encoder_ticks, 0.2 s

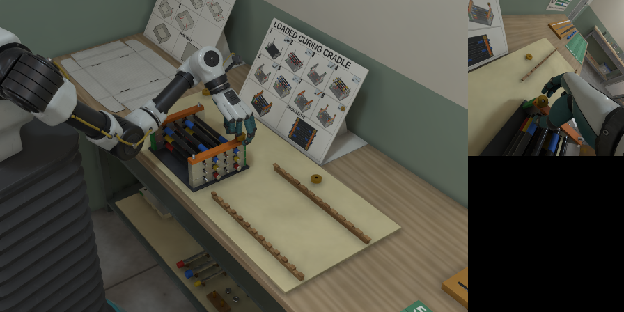R joints 37 -2 75 -42 -108 80, 524 -322 121, -1 -1 -100, -6 -100 1, 52, tips 17 6 124, 24 73 126, 6 73 126, -10 40 66, -21 39 59. Torso joints 348. Base. Camera -619 -1261 1138, 62 52 -59, 64 -77 0
2468,2025,2901,1571,817,2958,52,17,6,124,24,73,126,6,73,126,-10,40,66,-21,39,59,348,0,0,2048

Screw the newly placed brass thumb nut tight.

2466,2027,2905,1574,816,2956,41,16,19,125,24,72,126,6,73,126,-10,40,66,-21,39,60,348,0,0,2048
